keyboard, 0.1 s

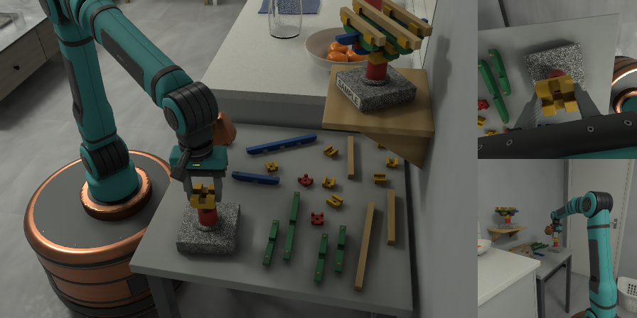R -120 684 709, 0 100 0, -99 0 11, 51. Base. Camera 805, -4 64 77, 100 7 0

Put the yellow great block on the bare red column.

> f3 x10
